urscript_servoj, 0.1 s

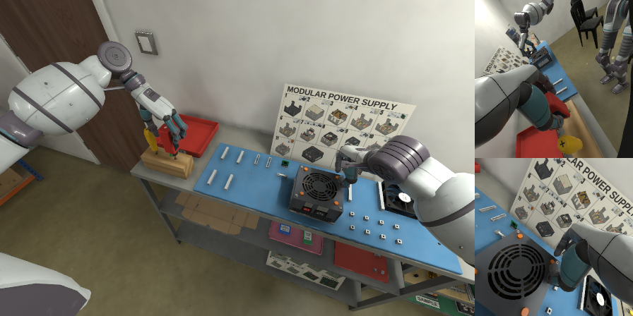R joints 49 53 -47 121 35 -75 49, 627 -211 958, 0 1 -100, 100 9 0, 9, tips 24 38 133, 26 79 135, 9 54 93. L joints 52 61 -31 97 104 -91 -69, 587 383 1047, 0 0 -100, 10 100 0, 58, tips 22 -18 153, 30 -97 154, 6 -97 154. Torso joints 541. Base. Head 14 48. Camera 140 20 1517, 64 16 -75, 25 -97 0
servoj([0.8482, 0.9215, -0.8212, 2.1091, 0.6024, -1.3138, 0.8604]) # right
rq_move(236) # right
set_thumb([0.024, 0.038, 0.133]) # right
set_index([0.026, 0.079, 0.135]) # right
set_middle([0.009, 0.054, 0.093]) # right
servoj([0.9069, 1.0731, -0.5456, 1.6984, 1.8235, -1.5900, -1.2117]) # left
rq_move(130) # left
set_thumb([0.022, -0.018, 0.153]) # left
set_index([0.030, -0.097, 0.154]) # left
set_middle([0.006, -0.097, 0.154]) # left
set_torso([0.541])
set_base([0.000, 0.000, 0.0000])
set_head([0.2503, 0.8428])

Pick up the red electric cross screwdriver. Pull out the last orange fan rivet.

servoj([0.8392, 0.9204, -0.8241, 2.1025, 0.5930, -1.3036, 0.8600]) # right
rq_move(237) # right
set_index([0.025, 0.079, 0.135]) # right
servoj([0.8883, 1.0710, -0.5478, 1.6947, 1.8132, -1.5740, -1.2266]) # left
set_thumb([0.021, -0.018, 0.153]) # left
set_base([0.000, 0.000, 0.0002])
